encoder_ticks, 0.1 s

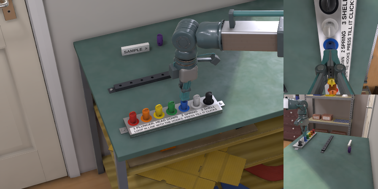R joints 22 81 127 127 0 -81 144, 704 -265 70, 1 -1 -100, -25 97 -1, 0. Torso joints 696. Base. Camera 864 810 1059, -2 -74 -67, -100 7 -5
2298,2971,127,127,2045,1132,3684,0,696,0,0,2048

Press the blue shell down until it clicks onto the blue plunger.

2298,2974,127,127,2046,1123,3684,0,694,0,0,2048
